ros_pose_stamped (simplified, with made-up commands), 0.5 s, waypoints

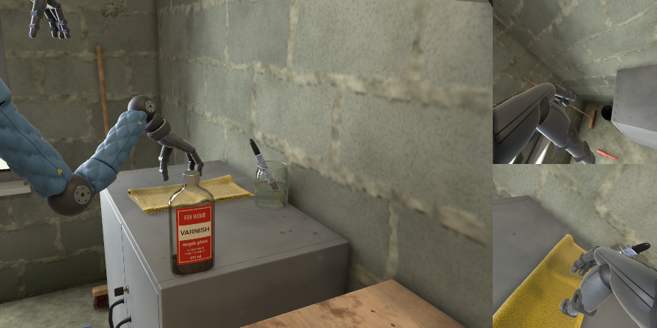R 521 -435 72, -2 2 -100, 69 -72 -3, 58, tips 17 9 124, 27 81 125, 6 86 125, -16 85 121. L 495 -57 452, 0 0 -100, -100 0 0, 96, tips 17 13 122, 29 -106 123, 6 -107 125, -18 -107 121. Camera -504 -958 448, 91 29 -29, 31 -95 2
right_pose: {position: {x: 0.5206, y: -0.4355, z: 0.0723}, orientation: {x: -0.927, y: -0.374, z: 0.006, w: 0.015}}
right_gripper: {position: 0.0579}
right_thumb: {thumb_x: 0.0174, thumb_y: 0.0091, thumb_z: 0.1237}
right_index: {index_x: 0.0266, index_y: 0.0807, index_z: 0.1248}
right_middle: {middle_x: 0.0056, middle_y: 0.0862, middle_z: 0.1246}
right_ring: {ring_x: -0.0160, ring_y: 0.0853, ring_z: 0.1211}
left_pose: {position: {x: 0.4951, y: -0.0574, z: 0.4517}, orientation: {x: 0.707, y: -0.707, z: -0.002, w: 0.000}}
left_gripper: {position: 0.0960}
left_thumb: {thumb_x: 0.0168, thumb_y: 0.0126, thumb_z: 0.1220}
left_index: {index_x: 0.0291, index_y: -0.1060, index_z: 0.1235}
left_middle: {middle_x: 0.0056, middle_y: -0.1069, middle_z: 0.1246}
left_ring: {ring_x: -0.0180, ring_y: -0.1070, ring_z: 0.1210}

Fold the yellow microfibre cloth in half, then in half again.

right_pose: {position: {x: 0.4721, y: -0.3830, z: 0.0583}, orientation: {x: -0.927, y: -0.374, z: 0.007, w: 0.016}}
right_gripper: {position: 0.0443}
right_thumb: {thumb_x: 0.0170, thumb_y: 0.0171, thumb_z: 0.1237}
right_index: {index_x: 0.0261, index_y: 0.0742, index_z: 0.1248}
right_middle: {middle_x: 0.0056, middle_y: 0.0774, middle_z: 0.1247}
right_ring: {ring_x: -0.0154, ring_y: 0.0756, ring_z: 0.1211}
left_pose: {position: {x: 0.4952, y: -0.0576, z: 0.4516}, orientation: {x: 0.707, y: -0.707, z: -0.001, w: 0.000}}
